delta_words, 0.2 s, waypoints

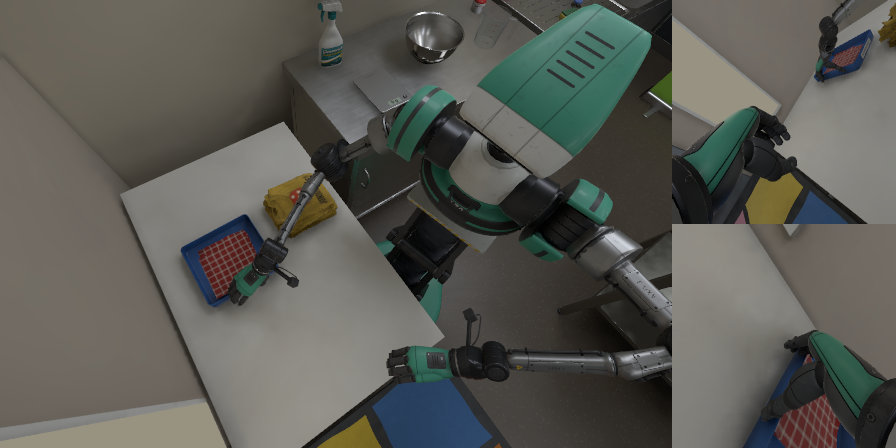R -217 1063 268, -13 98 12, -69 0 -73, 96, tips 15 -12 123, 21 104 125, 4 106 125, -13 107 121, -28 104 102. L 205 874 43, -35 93 -10, 93 34 -9, 27, tips 15 -25 124, 21 -68 126, 4 -68 125, -13 -69 122, -28 -70 109. Base. Camera 1916, 5 90 43, 100 -5 0

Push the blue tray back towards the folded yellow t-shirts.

R left 4 down 1 away 6 tipaway 0t500500500i500502500m500500500r500499500l500500500 L right 0 cw 1 close 1t500500500m500499500r500500500l500500500 B500500500
